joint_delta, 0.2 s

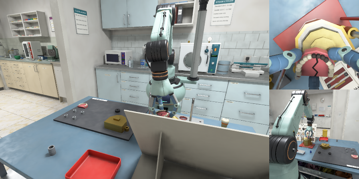R joints -9 39 80 9 57 -22, 563 122 985, -5 13 -99, 90 44 1, 45, tips 0 -29 146, 27 16 146, -27 16 146. Torso joints 308. Base. Camera 1071 222 1262, -86 -39 -32, -41 91 0

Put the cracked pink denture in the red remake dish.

R496485495498520503485t500508497i490494497m509495497 B500500500
